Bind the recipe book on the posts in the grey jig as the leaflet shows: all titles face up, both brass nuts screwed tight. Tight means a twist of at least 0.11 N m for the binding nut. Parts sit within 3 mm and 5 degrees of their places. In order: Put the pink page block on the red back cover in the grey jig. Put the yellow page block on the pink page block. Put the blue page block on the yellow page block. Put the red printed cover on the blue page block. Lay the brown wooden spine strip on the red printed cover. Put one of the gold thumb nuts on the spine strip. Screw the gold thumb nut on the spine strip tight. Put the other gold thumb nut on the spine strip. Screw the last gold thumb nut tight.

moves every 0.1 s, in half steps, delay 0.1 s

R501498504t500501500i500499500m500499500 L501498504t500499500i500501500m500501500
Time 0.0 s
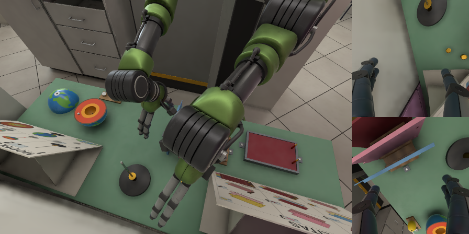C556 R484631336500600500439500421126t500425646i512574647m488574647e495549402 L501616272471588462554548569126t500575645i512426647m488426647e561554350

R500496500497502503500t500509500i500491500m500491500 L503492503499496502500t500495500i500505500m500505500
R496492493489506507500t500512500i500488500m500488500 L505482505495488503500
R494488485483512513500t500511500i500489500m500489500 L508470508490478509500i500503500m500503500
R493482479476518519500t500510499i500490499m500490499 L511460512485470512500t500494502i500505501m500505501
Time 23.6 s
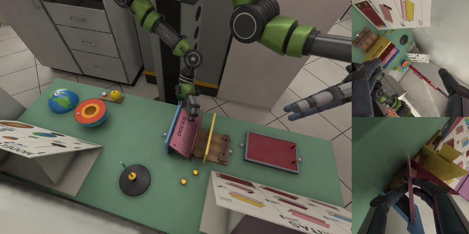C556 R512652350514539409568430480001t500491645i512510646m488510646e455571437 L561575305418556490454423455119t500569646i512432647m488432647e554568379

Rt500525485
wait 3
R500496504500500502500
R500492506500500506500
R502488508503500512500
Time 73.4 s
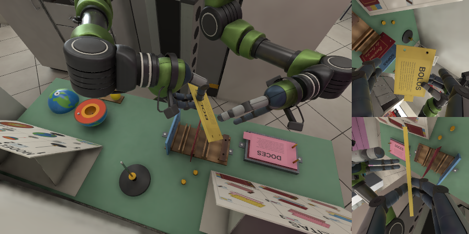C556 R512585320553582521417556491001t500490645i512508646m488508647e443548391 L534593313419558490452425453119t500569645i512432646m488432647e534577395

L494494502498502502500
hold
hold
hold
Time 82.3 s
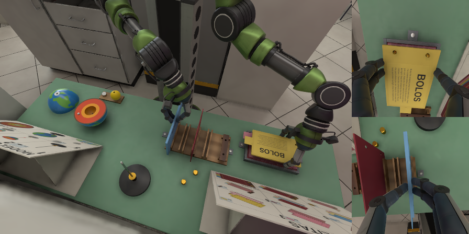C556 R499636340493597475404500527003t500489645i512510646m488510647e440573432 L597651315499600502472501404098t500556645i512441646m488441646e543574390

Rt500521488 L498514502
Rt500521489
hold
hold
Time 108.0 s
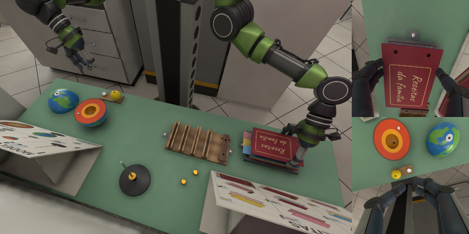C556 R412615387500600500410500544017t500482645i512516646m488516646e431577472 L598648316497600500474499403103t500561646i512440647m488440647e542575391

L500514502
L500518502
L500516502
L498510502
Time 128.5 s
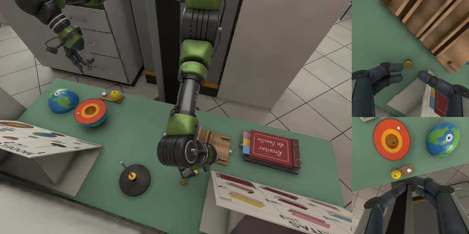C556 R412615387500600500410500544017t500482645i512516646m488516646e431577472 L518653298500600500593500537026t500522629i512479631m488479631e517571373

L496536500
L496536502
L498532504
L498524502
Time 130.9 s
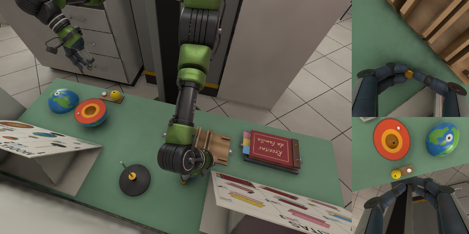C556 R412615387500600500410500544017t500482645i512516646m488516646e431577472 L517663298500600500593500537008t500513629i512488631m488487631e516568367

L500484504492498500500
L500474504486488501500
L502470506484476503500
L502468506480466505500
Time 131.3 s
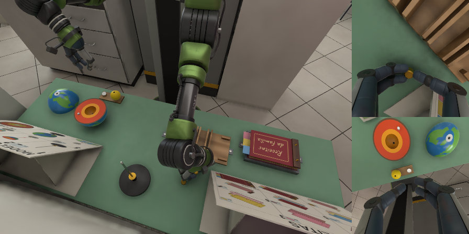C556 R412615387500600500410500544017t500482645i512516646m488516646e431577472 L517660298500600494591502541008t500513629i512488630m488487631e516570371

L502468504480462507500
L504470504478460507500
L506470506478460507500
L508472506478460509500
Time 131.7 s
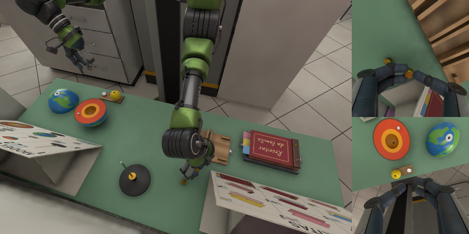C556 R412615387500600500410500544017t500482645i512516646m488516646e431577472 L518655298499598482579512560008t500513629i512488630m488487631e518573379

L510472508481460511500
L512472507483460511500
L516472507487458513500
L520474507491456512500
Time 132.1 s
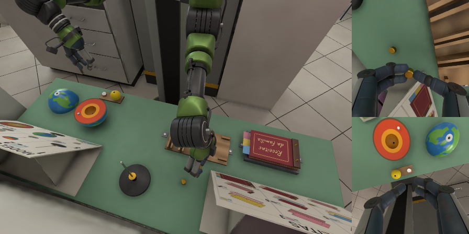C556 R412615387500600500410500544017t500482645i512516646m488516646e431577472 L520650299499595470561524575008t500513629i512488630m488487631e520575386

L522474507495456514500
L526478509497456514500
L526480509497456514500
L528484509497456512500
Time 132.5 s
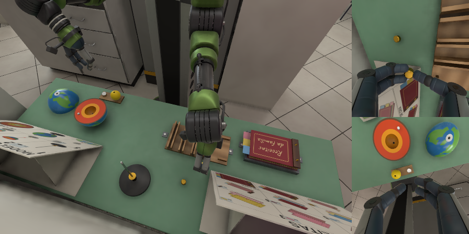C556 R412615387500600500410500544017t500482645i512516646m488516646e431577472 L524646300500594466536532588008t500513629i512488630m488487631e522576388

L530486509497456512500
L533490510499456512500
L533492510499456514500
L533494510499456514500
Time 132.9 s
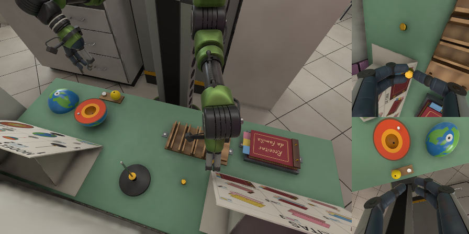C556 R412615387500600500410500544017t500482645i512516646m488516646e431577472 L528644301502594465512535593008t500513629i512488630m488487631e524576390

L532494508499456514500
L533496510499456514500
L533496510499456512500
L533496510499456512500
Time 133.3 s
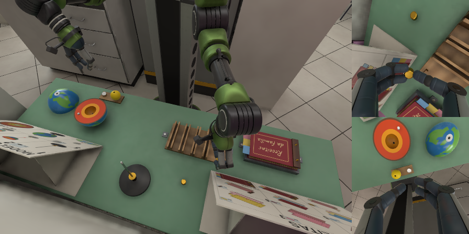C556 R412615387500600500410500544017t500482645i512516646m488516646e431577472 L535643303504594465480535592008t500513629i512488630m488487631e526577391

L532496508499456512500
L532496508499456514500
L533496510499456514500
L535496510499456514500
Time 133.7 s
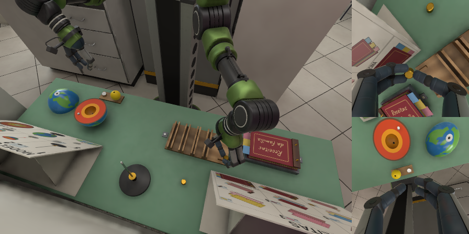C556 R412615387500600500410500544017t500482645i512516646m488516646e431577472 L541643304506594466454533582008t500513629i512488630m488487631e527577392

L533496510499456512500
L533496510499456512500
L533496510501456512500
L533496510501456514500
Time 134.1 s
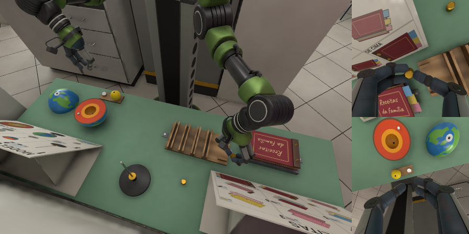C556 R412615387500600500410500544017t500482645i512516646m488516646e431577472 L547642305507594467431529566008t500513629i512488630m488487631e528577394

L532496508501456514500t500497499m500505497
L530496509501456512500
L532496508503456512500
L533496510505456512500
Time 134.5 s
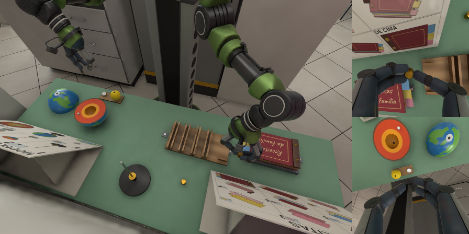C556 R412615387500600500410500544017t500482645i512516646m488516646e431577472 L552642307509595470413522545008t500513629i512488630m488487630e529577394

L532496508505456512500
L532496508505456512500
L532496508505456512500
L530494509507456512500
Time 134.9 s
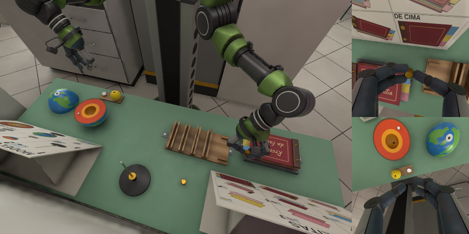C556 R412615387500600500410500544017t500482645i512516646m488516646e431577472 L558642308509596475403514520008t500513629i512488630m488487630e531577394

L530494509507456512500
L530494509509458512500
L532496508509458512500
L532496508509456512500
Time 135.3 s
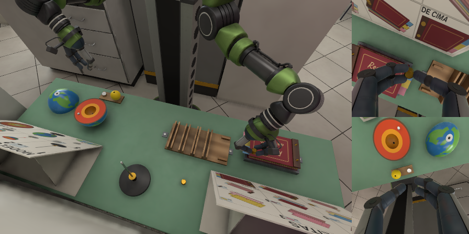C556 R412615387500600500410500544017t500482645i512516646m488516646e431577472 L564641309507598482400506494008t500513629i512488630m488487630e532577394

L532496508508456510500
L531496511508456510500
L531496511508456508500
L531496511508456508500
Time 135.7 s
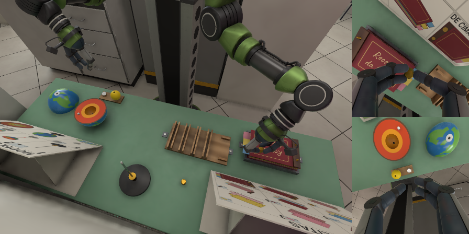C556 R412615387500600500410500544017t500482645i512516646m488516646e431577472 L569641311505599489405501468008t500513629i512488630m488487630e534576393

L532494508508456508500
L532494508508454506500
L532496508506454506500
L532496508504454504500
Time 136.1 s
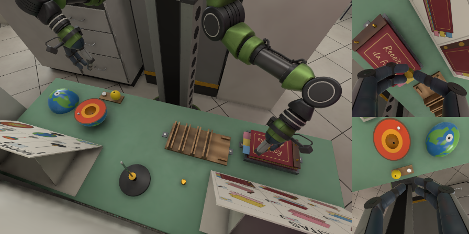C556 R412615387500600500410500544017t500482645i512516646m488516646e431577472 L575640312502600495418499443008t500513629i512488630m488487630e536576392

L533496510504454504500
L533496510504454502500
L531496511502454502500
L533496510502454502500
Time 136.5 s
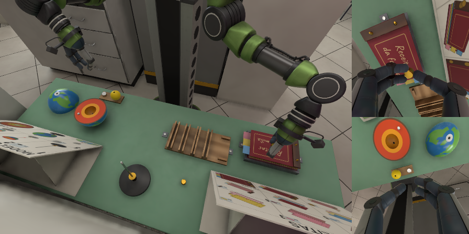C556 R412615387500600500410500544017t500482645i512516646m488516646e431577472 L581640313501600499437499422008t500513629i512488630m488487630e537576393

L533496510500454500500
L533498510500454500500
L531500511500454500500
L531502511500454500500
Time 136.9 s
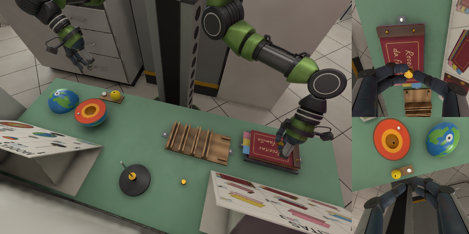C556 R412615387500600500410500544017t500482645i512516646m488516646e431577472 L587640315500600499462499408008t500513629i512488630m488487630e536576395

L531504511500454500500
L531504511500454500500
L531506511500454498500
L530508509500454498500
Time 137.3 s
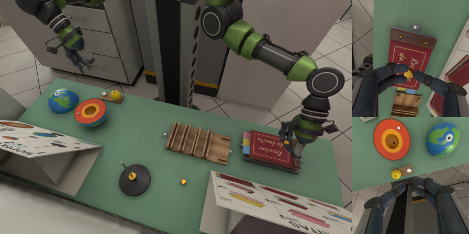C556 R412615387500600500410500544017t500482645i512516646m488516646e431577472 L592641316499600499486499401008t500513629i512488630m488487630e536577396

L530508509500454498500
L530510509500454500500
L530510509500454500500
L528512509500454500500
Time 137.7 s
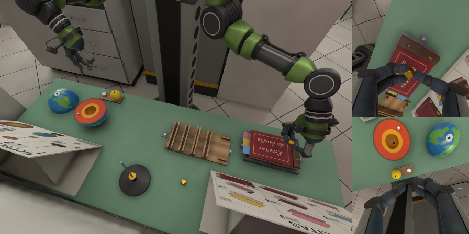C556 R412615387500600500410500544017t500482645i512516646m488516646e431577472 L597643317500600500514500401008t500513629i512488630m488487630e535577396

L528512509500456498500
L524514509500458498500
L522512507500462498500
L514508505500474498500
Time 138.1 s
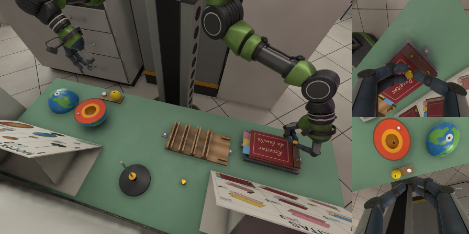C556 R412615387500600500410500544017t500482645i512516646m488516646e431577471 L603646319500600500543500410008t500513629i512488630m488487630e536577396

hold
hold
L498498504500500500500
hold
Li500505497m500504498
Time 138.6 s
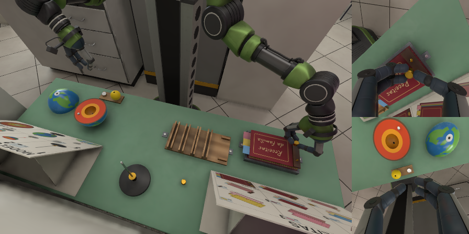C556 R412615387500600500410500544017t500482645i512516646m488516646e431577472 L604647319500600500551499414008t500513629i512488630m488487630e536577395

L504502504500492500500
L508504504500486500500
L508504504500484500500
L506502504500488500500
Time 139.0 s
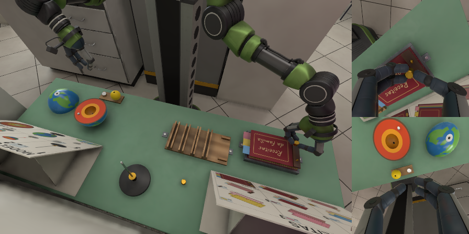C556 R412615387500600500410500544017t500482645i512516646m488516646e431577472 L605647319500600500555500416008t500513629i512489630m488487630e536576395

hold
hold
hold
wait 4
L504500506504500504500
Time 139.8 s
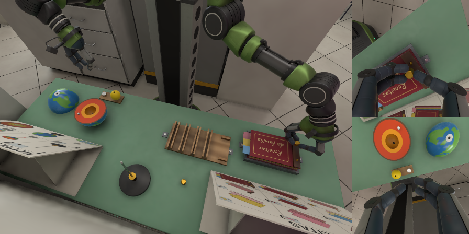C556 R412615387500600500410500544017t500482645i512516646m488516646e431577472 L606648319500600500558500419008t500513629i512489630m488487630e537576395

L510500508506500506500
L514502507508500506500
L514502507508500506500
L510506506
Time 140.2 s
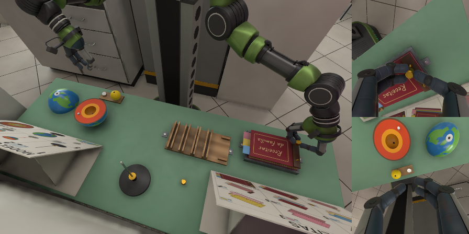C556 R412615387500600500410500544017t500482645i512516646m488516646e431577472 L607648320497600504558505419008t500513629i512489630m488487630e539576393

L506506504504500502500
L500508504
L498506504
L498508504
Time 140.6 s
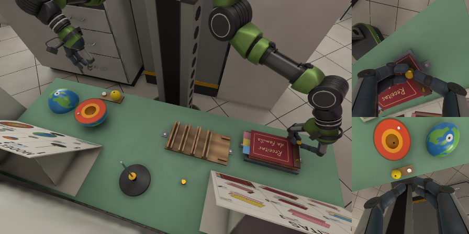C556 R412615387500600500410500544017t500482645i512516646m488516646e431577471 L609650321496600506558507419008t500513629i512489630m488487630e541575391

L498508502
L500506502
hold
hold
